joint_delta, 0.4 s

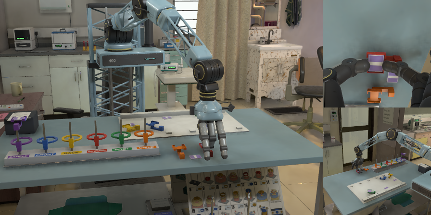R joints -6 69 12 58 -14 54 25, 922 172 26, 1 0 -100, 99 -11 0, 23, tips 0 -26 158, 30 111 167, 0 20 160, -30 111 168. Torso joints 604. Base. Camera 2092 -330 524, -93 26 -27, 27 96 -1

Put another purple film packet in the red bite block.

R500502500499500500500504t500498500i500497502m500503500r500497502 B500500500
